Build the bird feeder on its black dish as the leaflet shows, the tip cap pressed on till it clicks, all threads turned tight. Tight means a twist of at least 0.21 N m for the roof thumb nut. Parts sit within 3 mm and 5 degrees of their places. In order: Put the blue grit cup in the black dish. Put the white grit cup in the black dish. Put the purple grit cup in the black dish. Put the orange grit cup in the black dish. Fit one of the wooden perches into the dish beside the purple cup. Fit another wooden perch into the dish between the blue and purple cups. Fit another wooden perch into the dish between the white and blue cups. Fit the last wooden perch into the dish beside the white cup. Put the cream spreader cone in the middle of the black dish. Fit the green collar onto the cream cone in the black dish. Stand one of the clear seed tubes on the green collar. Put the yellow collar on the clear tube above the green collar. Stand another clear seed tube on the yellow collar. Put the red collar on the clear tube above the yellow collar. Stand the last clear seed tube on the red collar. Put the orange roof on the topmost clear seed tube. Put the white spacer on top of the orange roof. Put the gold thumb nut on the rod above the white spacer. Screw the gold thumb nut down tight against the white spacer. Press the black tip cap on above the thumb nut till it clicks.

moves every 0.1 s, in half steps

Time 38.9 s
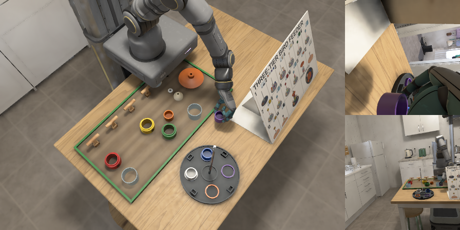C562 R531732369460587471559501420022t513515604i512562605m505537553e494621409

R503504345500490500500
R503510345500492500500
R506514346
R514522347
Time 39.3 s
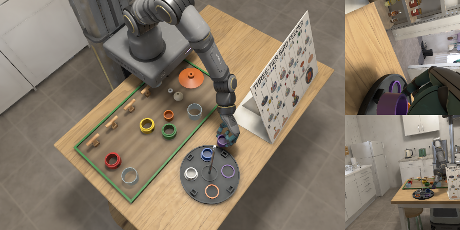C562 R532733344460587469563501422022t513515604i512562605m505538553e493627401

R524532352
R525532378
R519524422
hold
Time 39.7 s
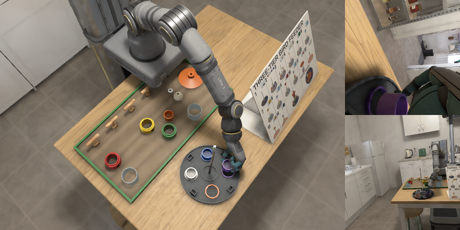C562 R536737324460586469563501422022t513515604i512562605m505538553e495638392

R505504489
hold
hold
hold
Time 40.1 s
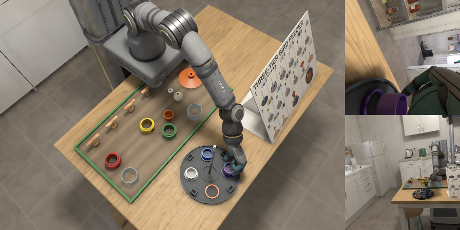C562 R536738322461587469563500423022t513515604i512562605m505538553e495639392

hold
hold
R501500502
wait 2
R501510502
R498518501
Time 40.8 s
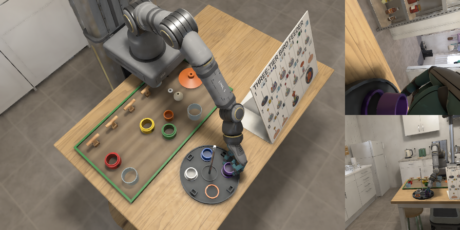C562 R536738323461587469563500422022t513515604i512562605m505538553e495639392

R498524501
R500522500
R500520500
R500518500
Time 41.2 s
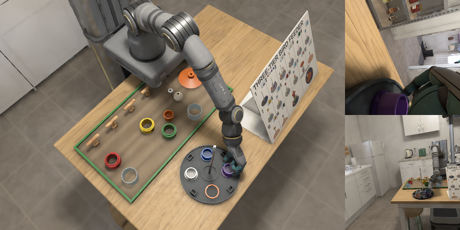C562 R536742323461587469563500422022t513515604i512562605m505538553e496642391

R500514500
hold
hold
Rt503509499
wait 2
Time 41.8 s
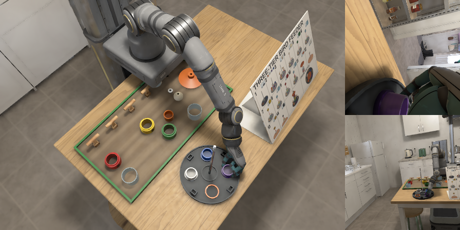C562 R536743323461587469563500422022t511515604i512562605m505538553e497643391

R501496502
R501490502498500501500
R502486503493500507500
R502484503486500515500
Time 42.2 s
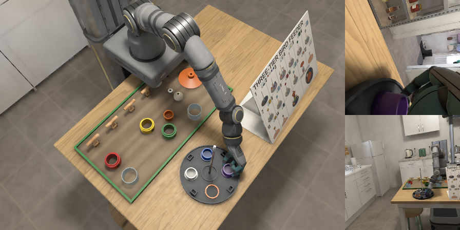C562 R536742323460585467563500422022t512515604i512562605m505538553e497642391

R504486502480500521500
R504486502479500522500
R504490502484500516500
hold
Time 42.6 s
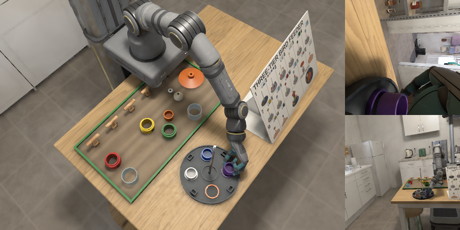C562 R537740323451577459563499423022t513515604i512562605m505538553e501643394

hold
hold
hold
R497500499507500495500
R496502498513500491500
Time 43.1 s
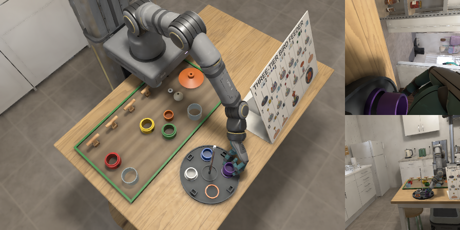C562 R537740323451577459563499423022t513515604i512562605m505538553e501643394

R495502496519500485500
R495502496520500484500
R496502498515500487500
hold
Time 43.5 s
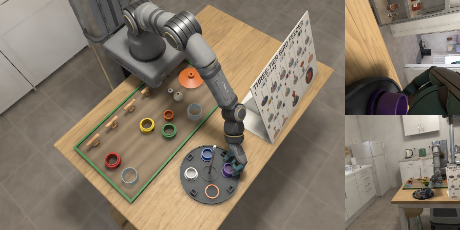C562 R536740323457584466563501422022t513515604i512562605m505538553e498641392

R500500500
hold
hold
R499500498
R499502498
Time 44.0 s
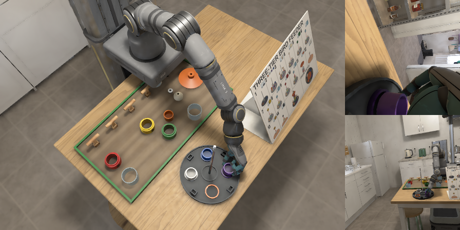C562 R536741323458585468563502422022t513515604i512562605m505538553e497641392

R499506498
R499512498
R499516498
R499518498
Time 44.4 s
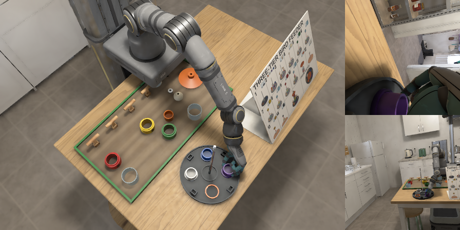C562 R536742323458585468563502422022t513515604i512562605m505538553e498642391

R500514500
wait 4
R500500500t500507499i501494499
R500498500t500502500i500498500
Rt500499500i500501500
Rt500499500i500501500
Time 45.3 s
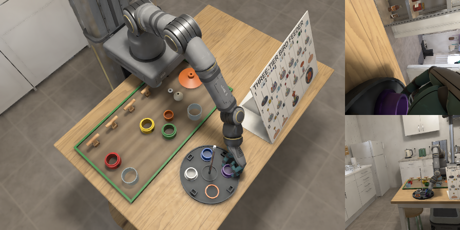C562 R536744323458585468563502422024t513514605i512564605m505538553e498644391

Rt500498500i500502500
R499496498t500497500i500502500
R499482498t500495500i500505500m500500501e492490498
R499462498500502500500t500496500m500499505e485476503
R499428498502512499500m500500505e480460509
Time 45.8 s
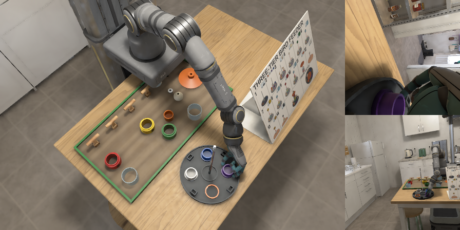C562 R536741323458585468563502422030t512510605i512568605m505537554e497642391

R499398498502526496500m500500505e477448516
R498376501504538495500i501501500m500500505e476444521
R495370503503546493500e476448521
R491368508504548495500
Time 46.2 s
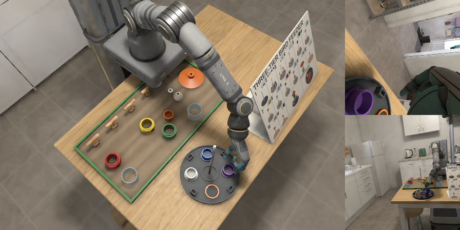C562 R536724323456586476549501413032t512509605i513569605m505537561e493634394

R486368512503550493500m500500501
R481370518503550493500
R475372524503550493500
R467378533503552493500
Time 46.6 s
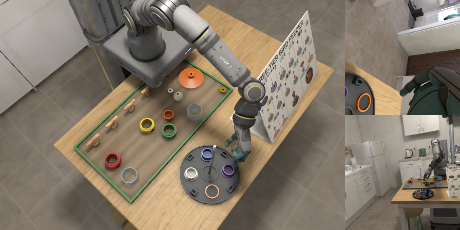C562 R533704325454588489524501403032t512509605i513570605m505537562e490626399

R458382541503552493500
R447396553502552492500
R435410564500550493500
R426436575500550493500
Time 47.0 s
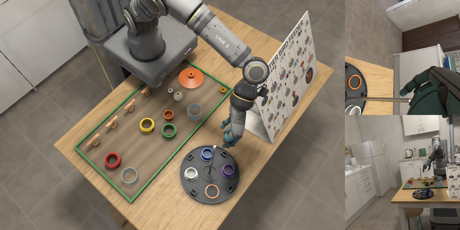C562 R526687334458591502497501400032t512509605i513570605m505537562e485618405

R417462584498552494500
R412492587498552494500
R410516588498552494500
R412538587498552494500
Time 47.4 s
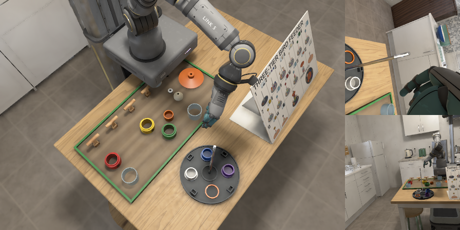C562 R513683347464592512470501405032t512509605i513570605m505537562e479611415

R415552585498552494500
R419566580497552495500
R421574576497552495500
R426582573497552495500
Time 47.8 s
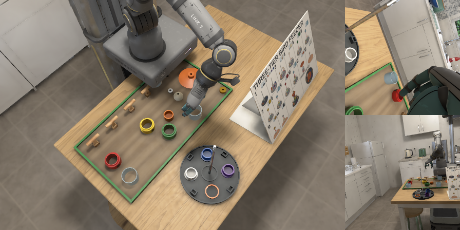C562 R500692361472594520444501417032t512509605i513570605m505537562e475608420

R429588570497552495500
R433592565495550496500e498504482
R435596561495550496500
R439600559495550496500
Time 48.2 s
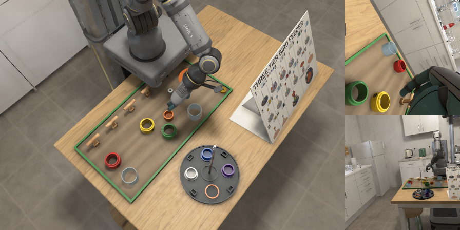C562 R489707372480595524424500435032t512509605i513570605m505537562e475608419

R445604555495550496500
R455608541493550497500
R467604525493548497500
R479576512494536499500
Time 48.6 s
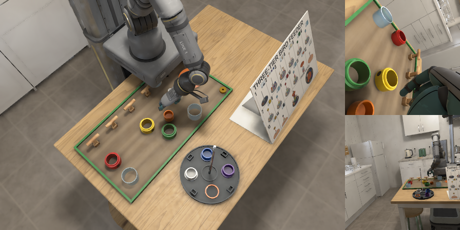C562 R482724379489596525409500459032t512509605i513570605m505537562e478613410

R491544504
hold
R500504500
hold
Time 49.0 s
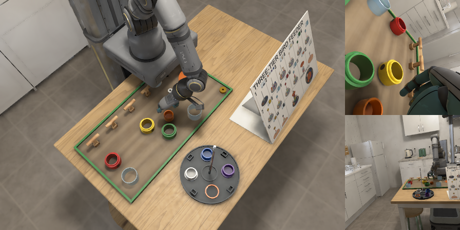C562 R480729380491597524406500467032t512509605i513570605m505537562e480616406

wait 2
R500526500
R500552500
R502568499
R502566499
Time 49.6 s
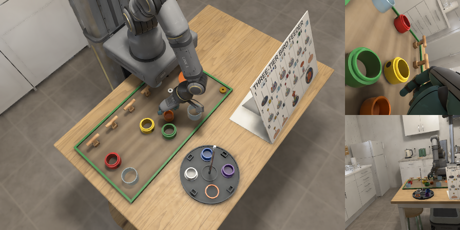C562 R481736380491597525406500467032t512509605i513570605m505537562e483619402

R500552500
R500538500
hold
hold
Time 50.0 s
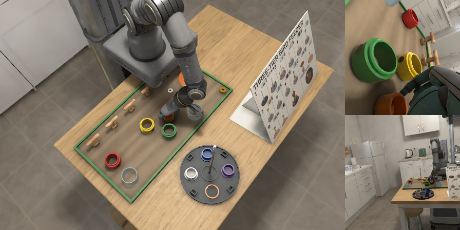C562 R481743380491597525406500467032t512509605i513570605m505537562e487624399

hold
hold
Rt500503500i500497500
Rt500505500i500495500
Ri500495500
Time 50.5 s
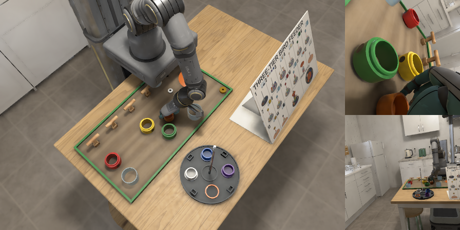C562 R481743380491597524406500467027t513512605i513566605m505537562e487624398

Rt500504500i500495500
Rt500504500i500495500
Rt500504500i500498500
Ri500497499
Rt501507499i501493499m500500498
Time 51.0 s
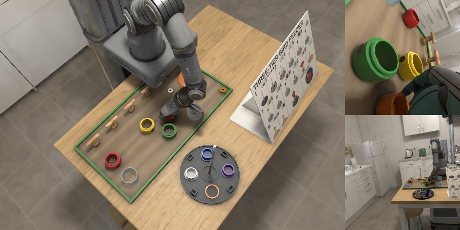C562 R481743380491597524406500467024t513514605i513563605m505537562e487624398

Rt501507499i501492499m500500497
R499488498t501509499i501491499
R499474498500496500500m500500497
R498452494500484500500e473464528
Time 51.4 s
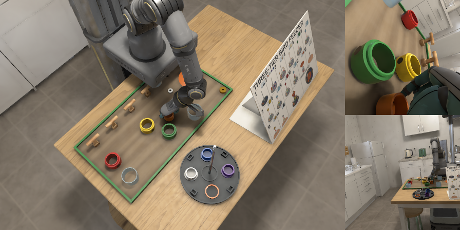C562 R481741380491597524406500466023t513515605i513563605m505537558e486623399

R495436489500468500500m500500497
R493430476500456500500
R492434464500450500500
R493446451500450500500m500500498
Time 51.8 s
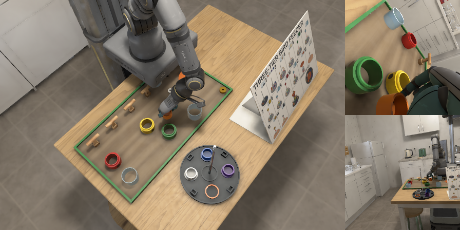C562 R479730376486597521416500445023t513515605i513563605m505537556e481616406

R495456443501450502500
R499466435501448502500
R503474430500448500500m500501498
R507480429500448500500
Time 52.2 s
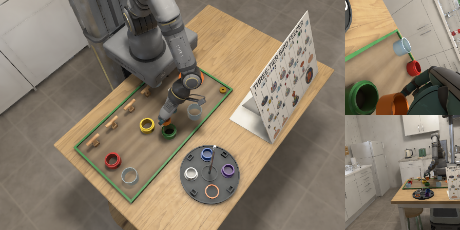C562 R479725365480597517435500424023t513515605i513563605m505538553e477612410

R511486427500448500500
R516492428500448500500
R521496428500448500500
R523498428499448498500
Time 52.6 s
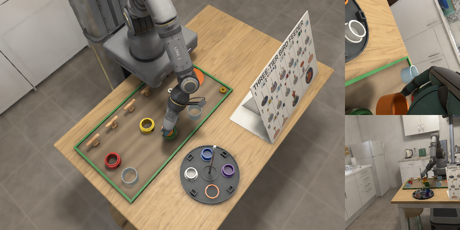C562 R482724354476596511459501409023t513515605i513563605m505538553e476612410

R524500430499448498500
R527502430499448498500
R528504432498448501500
R531506432498448501500
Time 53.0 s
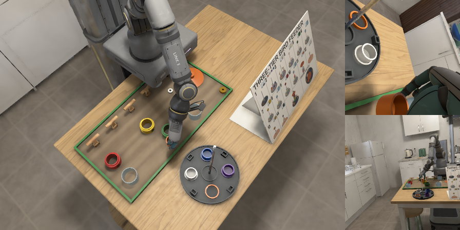C562 R486724343474596504487500401023t513515605i513563605m505538553e476614407

R534508433499448498500
R535508435499448498500
R536510436499448498500
R539510437500448500500e493522466
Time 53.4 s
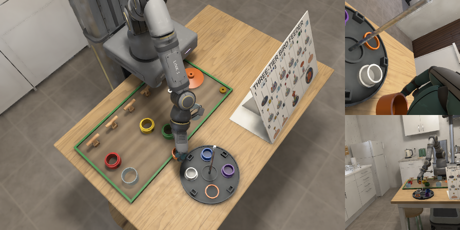C562 R492726332474596496515500401023t513515605i513563605m505538553e477617403

R540512438500448500500
R542512437499448498500
R543514439499448498500
R544514441499448498500
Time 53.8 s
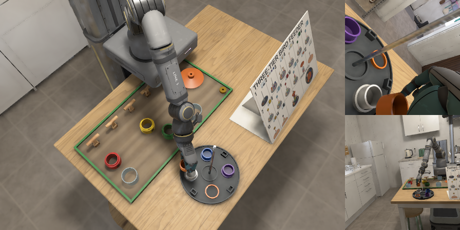C562 R498728322476596489543500410023t513515605i513563605m505538553e475621396

R545514442500448500500
R546516444500448500500
R547516445502448499500
R549518447501448497500
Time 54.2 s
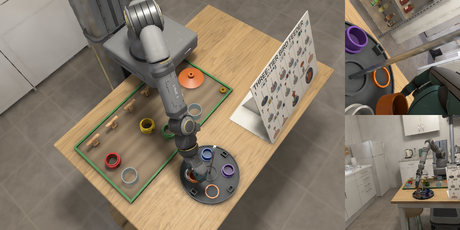C562 R506731313480596483567501426023t513515605i513563605m505538553e474628390

R551518448499448498500
R553520449499450498500
R554522455499448498500
R554526470499448498500
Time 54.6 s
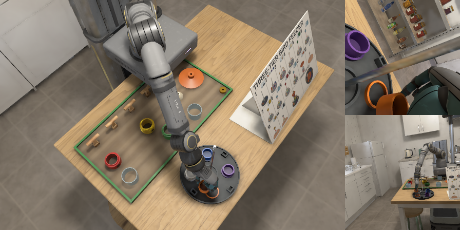C562 R514734305486597478585501447023t513515605i513563605m505538553e474637383

R551530486499450498500
R537524497499466498500
R520514501500480500500e492524488
hold
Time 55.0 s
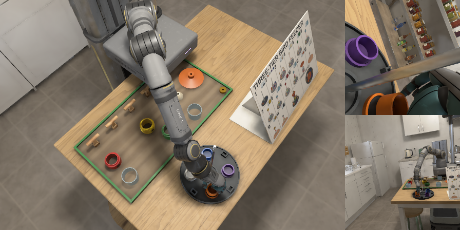C562 R520738304490597476593501464023t513515605i513563605m505538553e474644380

R500500500500498500500
hold
hold
hold
R502508499
